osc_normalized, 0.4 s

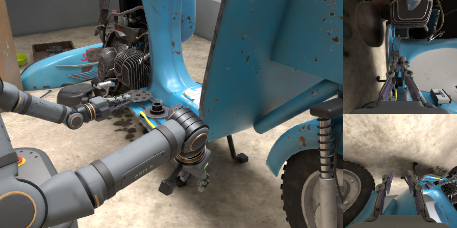R 482 -261 300, 33 38 -87, -42 88 22, 37. L 592 364 230, 98 18 0, 1 0 100, 3. Camera 68 -874 857, 45 77 -46, 86 -51 -1

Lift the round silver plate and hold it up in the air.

[-0.006, 0.084, -0.013, 0.144, 0.114, -0.113, 0.31, -0.004, 0.006, 0.047, 0.000, 0.000, 0.000, 1.00]
